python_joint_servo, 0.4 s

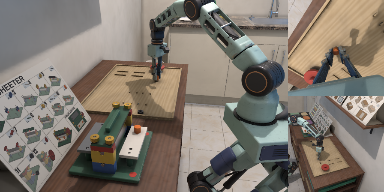R joints 52 49 -18 69 15 64 -24, 315 -551 43, 0 -1 -100, 73 69 -1, 23. Torso joints 239. Base. Camera 503 747 548, -8 -90 -44, -100 9 -1
arm.servo_j([0.910, 0.858, -0.322, 1.201, 0.261, 1.114, -0.425])
arm.gripper.move(0.023)
torso.move(0.239)
base.move(0.000, 0.000, 0.000)

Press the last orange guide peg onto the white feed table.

arm.servo_j([0.910, 0.853, -0.323, 1.199, 0.260, 1.120, -0.424])
arm.gripper.move(0.010)
